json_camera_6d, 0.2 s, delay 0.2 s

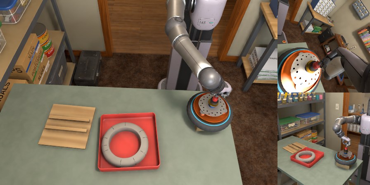R 333 14 956, 1 59 81, 93 -31 21, 0, tips 17 37 68, 15 37 104, 5 37 62, -8 34 56. Base. Camera 984, 0 -58 -81
{"arm": {"position": [0.333, 0.014, 0.956], "rotation": [-0.372, -0.750, 0.548, 0.928, -0.307, 0.210], "gripper": 0.000, "thumb": [0.017, 0.037, 0.068], "index": [0.015, 0.037, 0.104], "middle": [0.005, 0.037, 0.062], "ring": [-0.008, 0.034, 0.056]}, "base": [0.000, 0.000, 0.000]}

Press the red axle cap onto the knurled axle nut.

{"arm": {"position": [0.329, 0.011, 0.948], "rotation": [-0.371, -0.754, 0.542, 0.928, -0.304, 0.213], "gripper": 0.000, "thumb": [0.017, 0.037, 0.068], "index": [0.013, 0.045, 0.106], "middle": [0.006, 0.037, 0.063], "ring": [-0.008, 0.034, 0.056]}, "base": [0.000, 0.000, 0.000]}
